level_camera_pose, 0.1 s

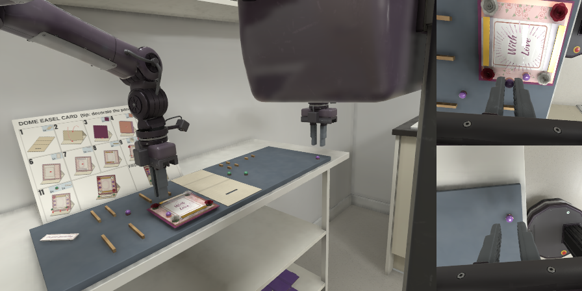R 338 243 912, 0 100 0, 65 0 -76, 21. L -155 242 571, 0 100 0, 66 0 -75, 11. Base. Camera 1221, -2 24 97, 100 8 0
R585561478500600500565500424021 L461560393500600500566500425011 B500500500

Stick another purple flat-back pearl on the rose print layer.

R584561477 L461561393500600500566500425009
